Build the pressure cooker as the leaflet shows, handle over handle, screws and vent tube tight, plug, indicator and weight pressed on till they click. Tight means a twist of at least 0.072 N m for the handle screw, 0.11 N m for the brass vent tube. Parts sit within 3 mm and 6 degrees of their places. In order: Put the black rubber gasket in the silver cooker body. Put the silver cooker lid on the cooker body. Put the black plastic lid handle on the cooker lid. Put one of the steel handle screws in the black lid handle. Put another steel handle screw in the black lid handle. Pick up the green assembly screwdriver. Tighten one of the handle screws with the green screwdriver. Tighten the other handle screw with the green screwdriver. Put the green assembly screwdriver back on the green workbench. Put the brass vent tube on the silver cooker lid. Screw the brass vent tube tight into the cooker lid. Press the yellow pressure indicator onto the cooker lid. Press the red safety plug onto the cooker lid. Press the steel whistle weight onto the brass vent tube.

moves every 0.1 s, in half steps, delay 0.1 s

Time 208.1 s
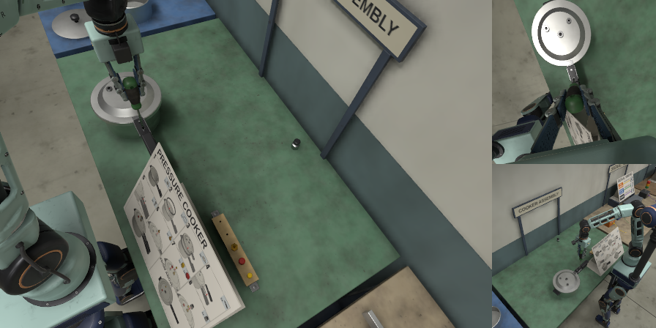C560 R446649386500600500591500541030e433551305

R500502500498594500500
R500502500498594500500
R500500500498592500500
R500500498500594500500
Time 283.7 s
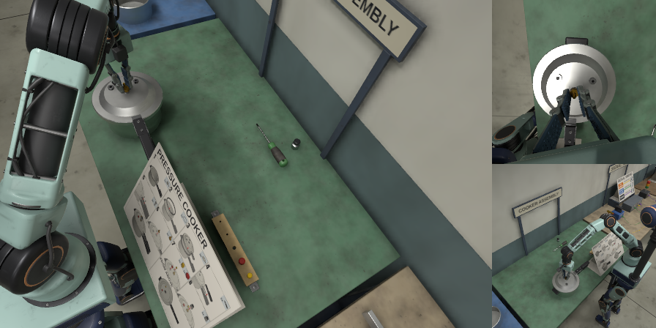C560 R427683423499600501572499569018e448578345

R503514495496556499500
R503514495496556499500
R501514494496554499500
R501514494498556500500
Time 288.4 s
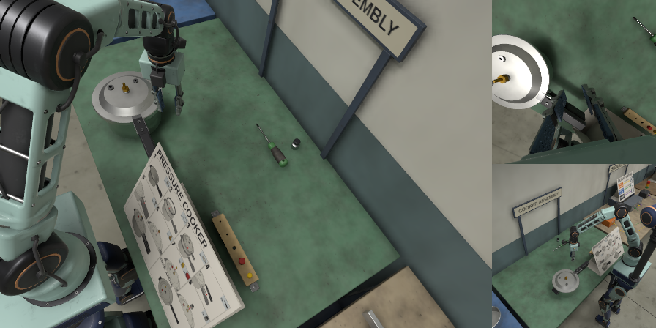C560 R468677395500600501599500485040e452562322

R588528412500482500500
R585528410500480498500
R579530406498480498500
R576530404498480500500
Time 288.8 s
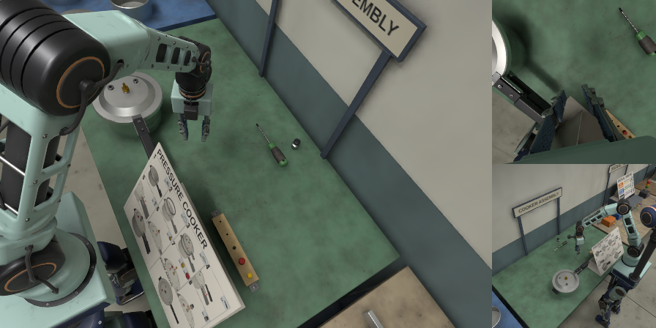C560 R487683376500600501600500500040e458561313

R572528403500480500500
R569530398500480500500
R565530397500482498500
R561530396498482498500
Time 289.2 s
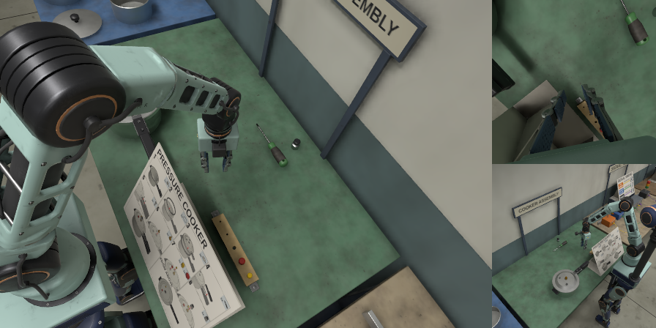C560 R503690354499600501599500515040e464561303

R556530389498480500500
R554530389500480500500
R550530388500482498500
R544528389498482498500
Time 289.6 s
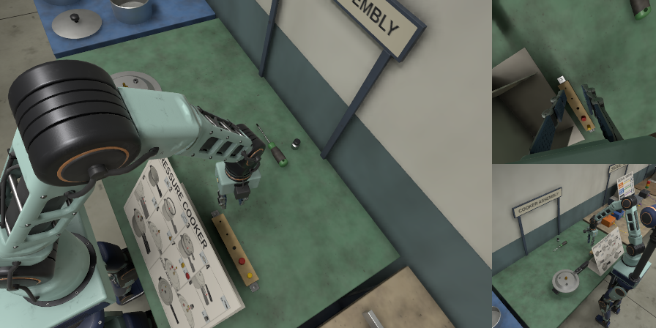C560 R516696330500600501596500530040e471562292

R540530386498482500500
R536534387500482500500
R533536394500484498500
R526534407498486498500
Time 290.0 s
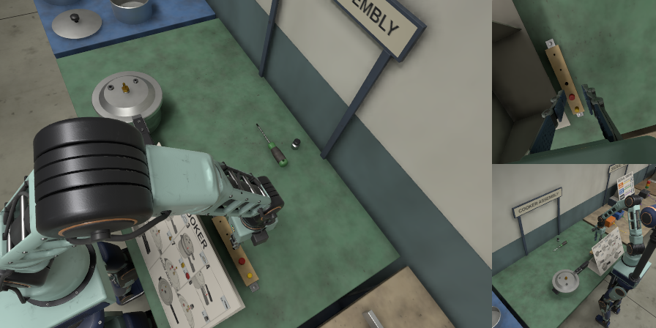C560 R525703305500600501590500543040e476566280

R518526434498490500500
R511518459498494500500
R504508480
hold
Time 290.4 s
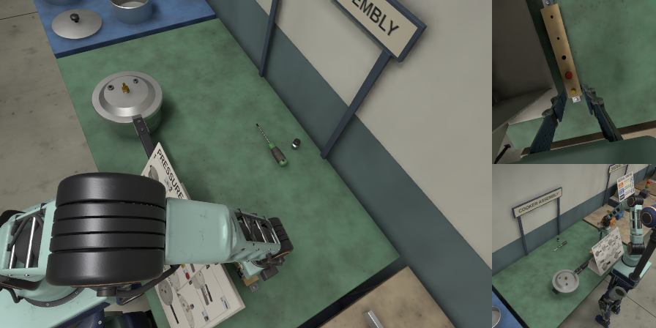C560 R529709291500600501587500549040e480570271

R500500500500500500500
hold
hold
hold
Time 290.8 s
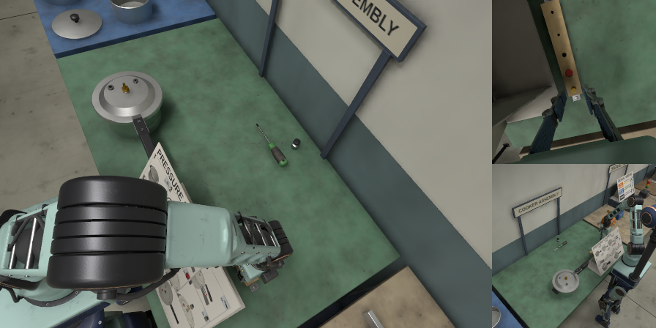C560 R529710289500600500586500550040e480570271

hold
R500506498500500500487
R500512498
R501520496
R501526494
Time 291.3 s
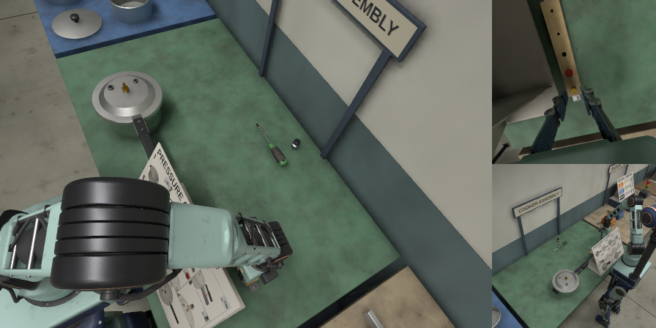C560 R529711289500600500587500550028e481571271

R501526496
R500522498
R500514500
R500508500
